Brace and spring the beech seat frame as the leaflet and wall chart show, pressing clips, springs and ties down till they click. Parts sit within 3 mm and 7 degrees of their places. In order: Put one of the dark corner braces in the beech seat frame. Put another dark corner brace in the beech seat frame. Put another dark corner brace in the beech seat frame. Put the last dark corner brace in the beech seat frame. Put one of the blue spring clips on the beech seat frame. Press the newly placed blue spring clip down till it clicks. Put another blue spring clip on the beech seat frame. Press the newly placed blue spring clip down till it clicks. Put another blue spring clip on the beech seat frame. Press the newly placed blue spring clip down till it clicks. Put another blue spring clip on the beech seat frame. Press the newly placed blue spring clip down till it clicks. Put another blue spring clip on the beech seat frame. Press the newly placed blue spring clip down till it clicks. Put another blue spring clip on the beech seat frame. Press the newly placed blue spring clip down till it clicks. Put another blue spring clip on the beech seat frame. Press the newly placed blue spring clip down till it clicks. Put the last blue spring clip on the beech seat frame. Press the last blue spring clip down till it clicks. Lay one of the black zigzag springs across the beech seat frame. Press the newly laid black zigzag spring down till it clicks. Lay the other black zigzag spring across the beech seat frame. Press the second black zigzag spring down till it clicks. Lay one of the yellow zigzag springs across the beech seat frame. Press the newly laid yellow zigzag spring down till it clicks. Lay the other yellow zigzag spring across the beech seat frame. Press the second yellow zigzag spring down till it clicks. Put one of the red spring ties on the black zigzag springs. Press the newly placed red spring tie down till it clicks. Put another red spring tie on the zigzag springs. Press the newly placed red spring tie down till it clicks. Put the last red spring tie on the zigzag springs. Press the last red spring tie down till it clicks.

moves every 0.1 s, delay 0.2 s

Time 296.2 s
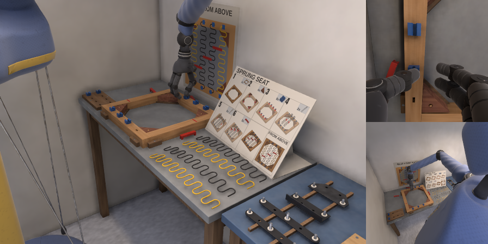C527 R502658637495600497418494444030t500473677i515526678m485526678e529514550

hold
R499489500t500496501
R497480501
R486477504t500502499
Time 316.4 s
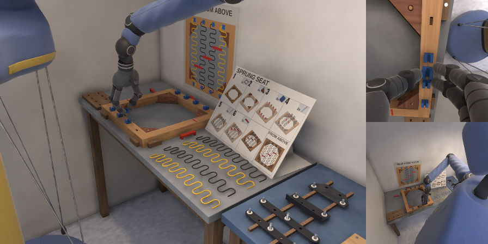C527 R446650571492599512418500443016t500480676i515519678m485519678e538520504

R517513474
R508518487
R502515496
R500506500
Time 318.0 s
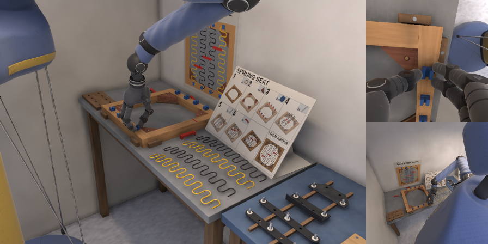C527 R455660557492599511418500443016t500480676i515519678m485519678e537523485

Rt500503499i500497499m500497499
Rt500501500i500499500m500499500
Rt500499500i500501500m500501500
Rt500498500i500503500m500503500
Rt500496500i500504500m500504500
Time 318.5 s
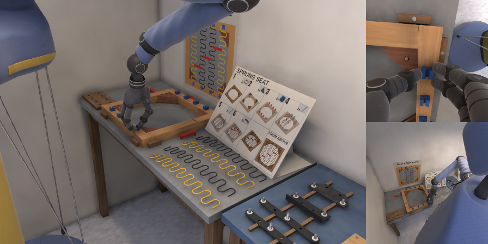C527 R455661557492599512418500443017t500479676i515519678m485519678e537523485

Rt500496500i500504500m500504500
Ri500503500m500504500
Rt500498500i500503500
hold
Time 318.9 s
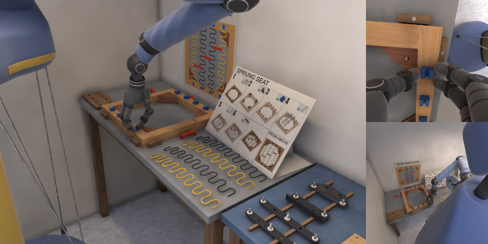C527 R455661557492599511418500443024t500476676i515523678m485522678e537523485

Rt500499500m500501500
R499496500t500499500
R499489499
R497485499499500500500
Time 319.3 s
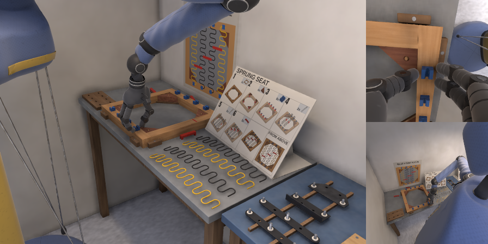C527 R455660557492599511418500443029t500474676i515525678m485525678e537523485

R493487497497500500500
R490492495494500500500
R487497493492500499500
R487500493492500499500e501501533
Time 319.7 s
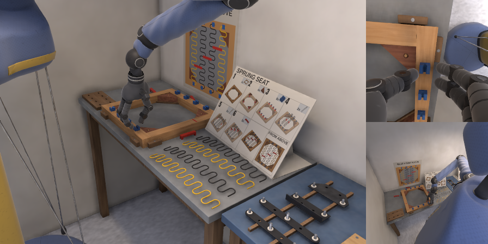C527 R454656556491599509418498443030t500473676i515526678m485525678e537521486

R491503496e500500520
R496505498497500500500e501501507
R498505498
R498505499
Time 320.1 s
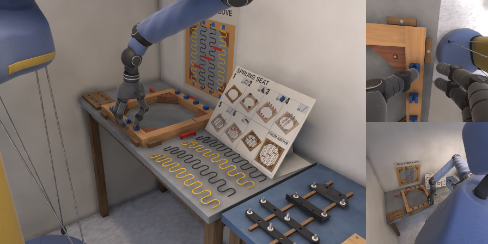C527 R450657553492600500418493443030t500473676i515526678m485525678e537522499

R499505500
R499505501
R499507500t500498501
R498508500
